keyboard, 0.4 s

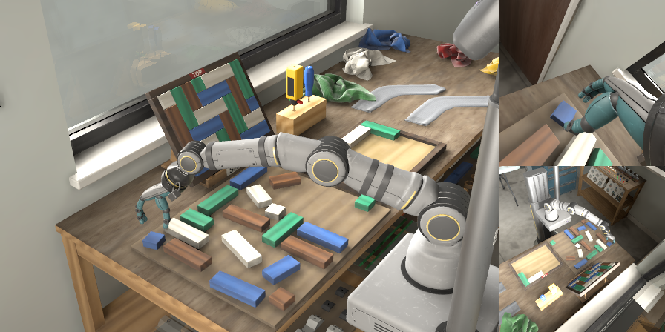R -265 884 1202, -6 99 -12, -92 -1 39, 52, tips 13 7 105, 18 71 105, 3 71 105. Base. Camera 959, -2 52 85, 100 3 0

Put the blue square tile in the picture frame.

> a6 f42 s1 x3 thumb 0 3 0 index 0 -2 0 middle 0 -3 0
